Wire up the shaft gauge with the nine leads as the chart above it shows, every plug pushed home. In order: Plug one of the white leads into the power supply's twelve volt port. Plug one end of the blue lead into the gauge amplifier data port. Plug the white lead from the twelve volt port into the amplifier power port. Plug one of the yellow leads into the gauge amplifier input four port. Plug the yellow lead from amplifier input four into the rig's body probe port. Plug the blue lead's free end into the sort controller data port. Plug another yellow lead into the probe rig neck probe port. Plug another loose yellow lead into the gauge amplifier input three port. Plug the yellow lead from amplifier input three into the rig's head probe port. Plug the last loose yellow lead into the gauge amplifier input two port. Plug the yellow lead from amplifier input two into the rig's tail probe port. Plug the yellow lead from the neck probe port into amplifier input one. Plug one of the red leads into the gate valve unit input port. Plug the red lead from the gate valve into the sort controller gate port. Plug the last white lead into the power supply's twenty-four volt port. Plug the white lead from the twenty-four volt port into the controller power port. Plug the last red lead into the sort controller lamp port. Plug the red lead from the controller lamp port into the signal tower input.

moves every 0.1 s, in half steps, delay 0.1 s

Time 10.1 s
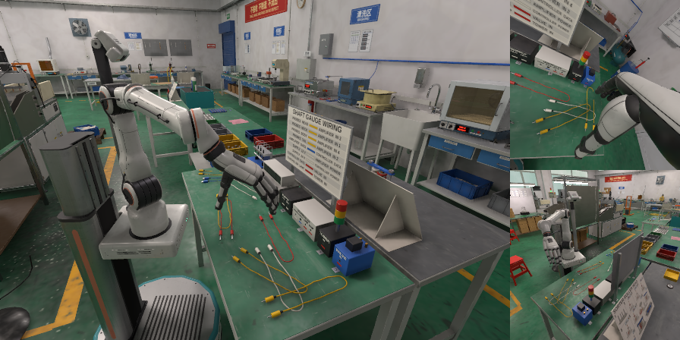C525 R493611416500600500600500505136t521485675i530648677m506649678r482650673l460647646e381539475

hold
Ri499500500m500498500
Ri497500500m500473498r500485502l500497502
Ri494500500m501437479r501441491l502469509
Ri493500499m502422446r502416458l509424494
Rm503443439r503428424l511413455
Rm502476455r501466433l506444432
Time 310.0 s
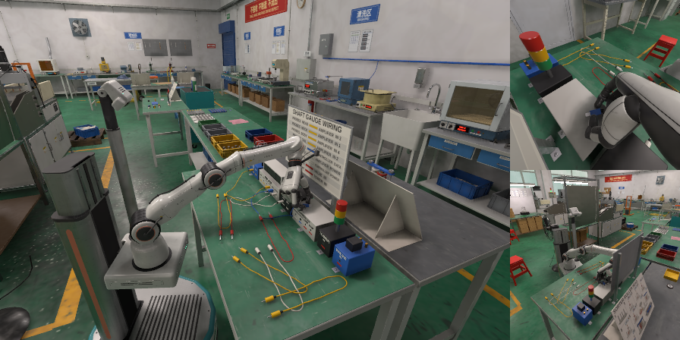C525 R560665495544588482438515423008t525545654i525588656m509561595r486558584l469557577e454625498

R498498496496468511500
R498498496496466511500
R497498495497466513500
R497498495497466513500
R498498496496466511500
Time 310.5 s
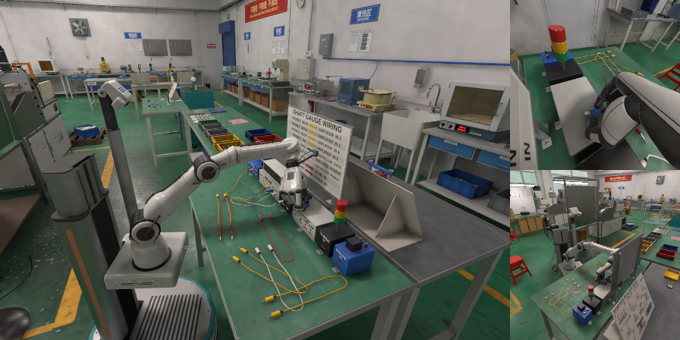C525 R559666495537592492465506406008t525545654i525588656m509561595r486558584l469557577e446613494

R498498496496468511500
R498498496495466512500
R498498496496468511500
R496498497498482505500
hold
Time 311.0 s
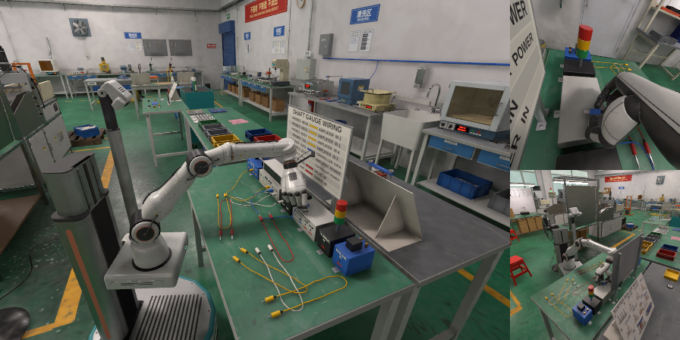C525 R559666495528596498494500400008t525545654i525588656m509561595r486558584l469557577e441607491

R499498498
Rt500502501i500498501m499501510r500499509l501498508
Rt500504501i500496501
hold
Rt500501499i500499499r500501502l500500501
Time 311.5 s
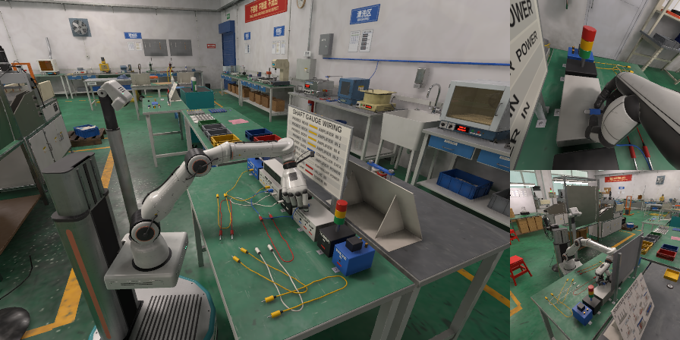C525 R559666495529596498495500400006t525547654i525587657m509561603r486556591l470555583e441606491

Rt500502498i500497497m500500497r500501497l501501497
Rt500504497i501495496m500500495r500500496
Ri501495498r500500496l501501496
Rt500504500m500500495r500500496l501501496
Rt501501501i500500502m500500496r500500496
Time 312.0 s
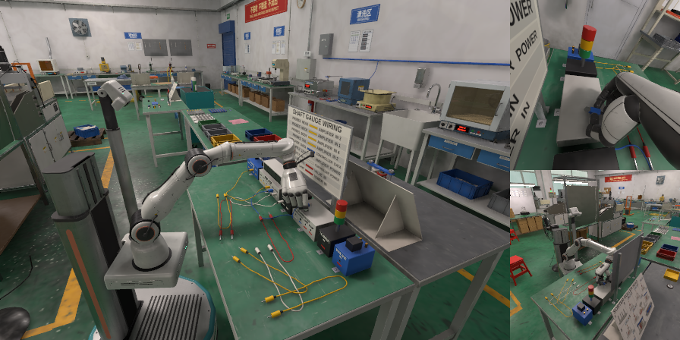C525 R559666495528596498495500400001t525550652i526583654m509562600r486557589l470556581e441607491

Rt500501501m500500496r500501496l500501497
Rt500501500i500499500m500500496r499501496l500501497
Rt500502499i500497499m500501496l500501497
Rr499501498l500501498
R498498496500498500500r500502498
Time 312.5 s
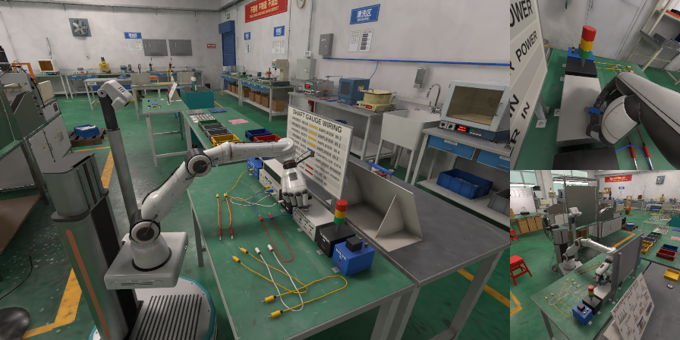C525 R559666495529596498495500400001t525550654i526583656m509562594r486558584l470558576e441606491

R502492486500490500500t500502500r500502499
R504488471500482500500
R506488454502474499500t500503499
R512490443502466499500t501504499i501497499m500501499r500501499l500500499
R512492436502462499500i501496498m500501498r500501498l500500498
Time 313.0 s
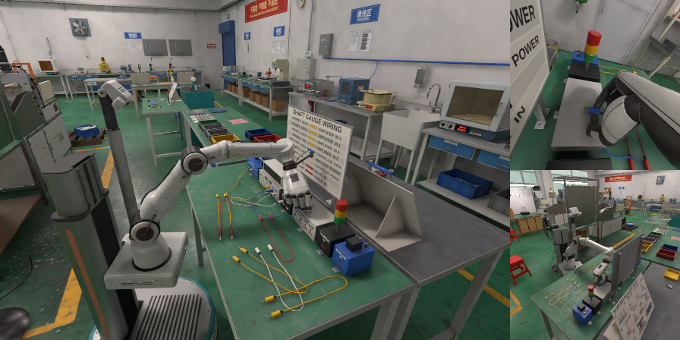C525 R561665488528596503510500401001t525551654i526583656m509563592r486560582l469558575e434600485

R512496438502464499500t501505498i501495498l500501498
R508500449499470498500m500500498r499501498
R506502459499478498500t500506497i501494497
R504506471501488497500
R502508481t500506498i501493497
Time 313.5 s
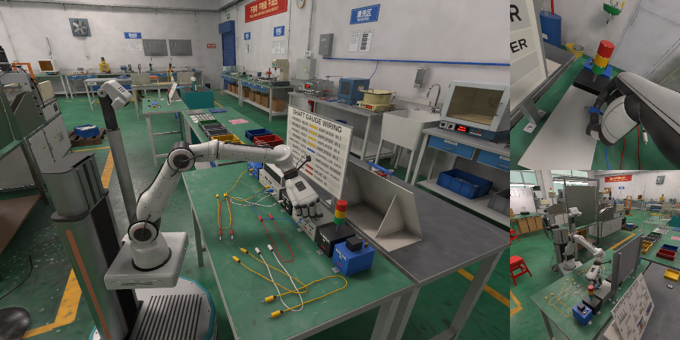C525 R563665475526596511537501407000t525552653i526583656m509564590r485561580l469559573e428594477

hold
Rt501504499i501495498
R499498498t500502499i500499499
Rt500500499i500501500
Rt500499500i500502500
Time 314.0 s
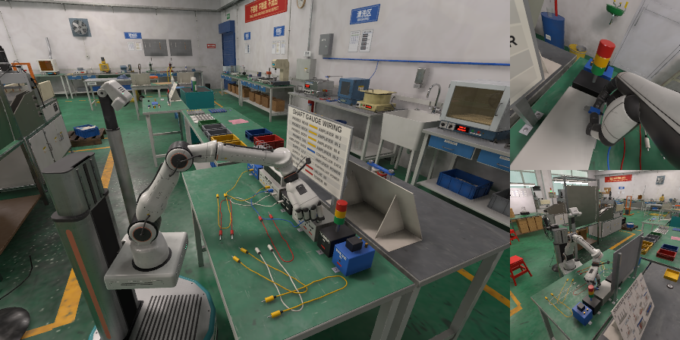C525 R564666473526596511538500407000t525551654i526583656m509563589r485561580l469559573e428594477

Rt500498500i500502500
Rt500497500i500502500
Rt499493501i499506500m500499502r500499502l500499502
Rt500492500i499508500m500499508r500498506l500500504
Rt500493501i499508501m500499508r500498505l500498505
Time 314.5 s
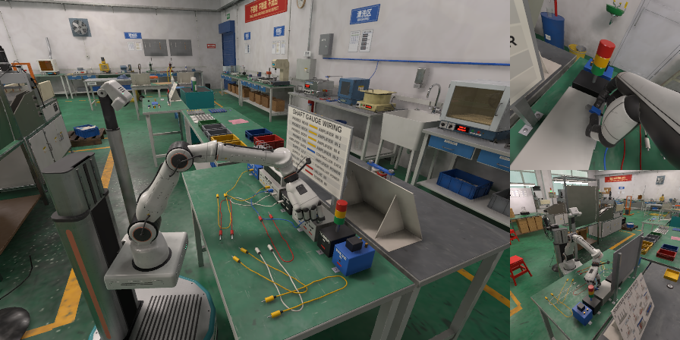C525 R564666473527596511538500407008t525546654i525588656m509563591r485560581l468559574e428594477

Rt500495501i499506500m500500509r501496506l502497508
Ri499504501m500500508r501497505l502497505
Rm500500507r500498505l501498504
Rr500500503l500500503
Rm500500502r500500503
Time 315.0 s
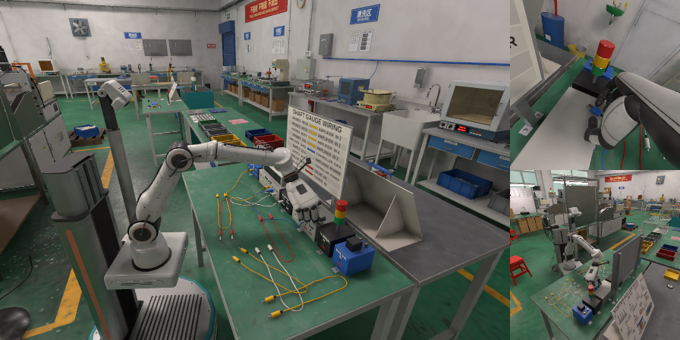C525 R564666473527596511538500407017t525540654i524595656m509562604r486556590l469555582e428594477

Rt500501500r500501503l501500502
Rt500504499i500497499m500500499r500501501l501500500
Rt500507498i501494498m500500495r500501497l501501496
R496500497t500507498i501493498m500500497r500500497l501500497
R484500495t500502499i500497499
R471498488t499495501i499503501m500500503r500500502l500499502
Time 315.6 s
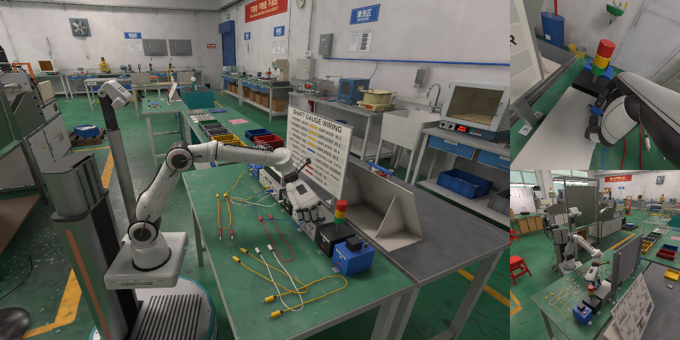C525 R563666473526596511538500407007t525547653i525589654m509562601r486557590l470556581e427593477

R465498484501500497500t499491502i499506502r500500503
R466498486t499491502m500500503l500500503
R478502491512500501500m500500502r499501502
R490504494523500506500i500502500
R496506493527500509500i500501500
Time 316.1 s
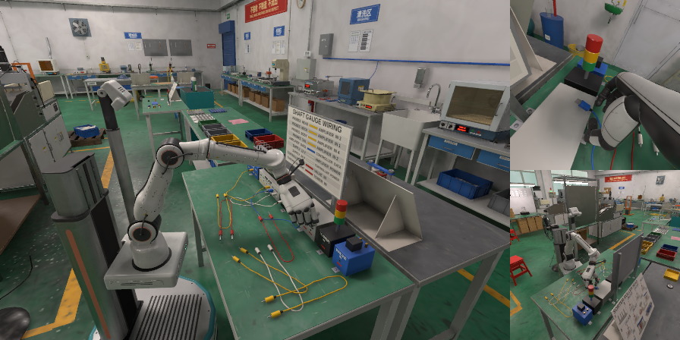C525 R556667471527595517538506408020t524537655i524595656m509562605r486557593l470556585e420590474

R496504493528500506500t500501500
R496504496529502508500
R498500496530502510500
R498502496532500511500
R497502495531500509500
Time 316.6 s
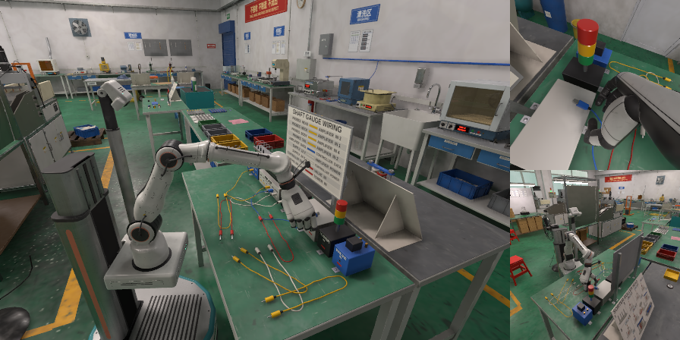C525 R556668471520589542535533412020t524538655i524596656m509562605r486557594l470556585e424591469

R498502496530500510500
R501504497530500512500
R501504497532500511500
R498504496531502509500
R498502496530502510500
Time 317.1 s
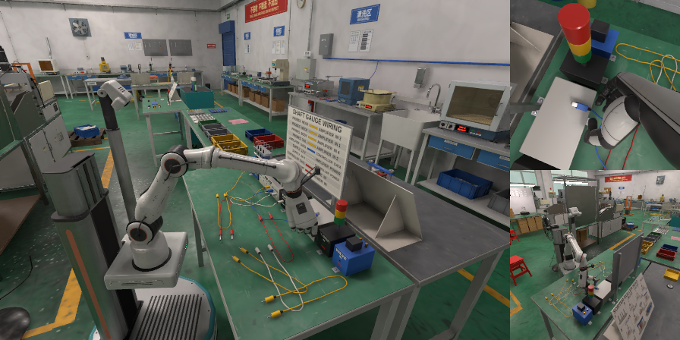C525 R555669472512574566530560426019t524538655i524596656m509562605r486557594l470556585e430595464

R498500496530500512500
R498502496531498513500
R498500496530498512500
R499502498530500512500
R499500498530500512500
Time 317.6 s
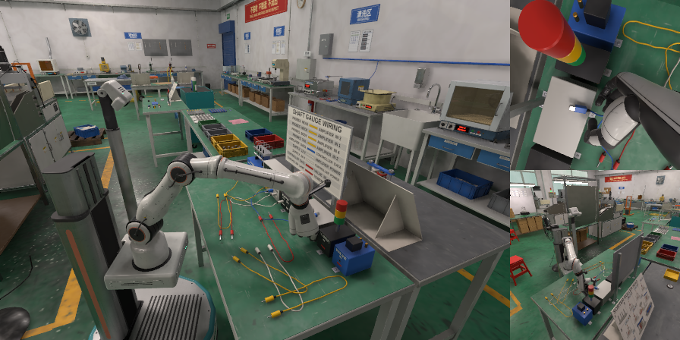C525 R555668472506554584522581446019t524538655i524596656m509562605r486557594l470556585e438602457

R499502498530500512500
R499502498529500512500
R497502499519500506500
hold
hold
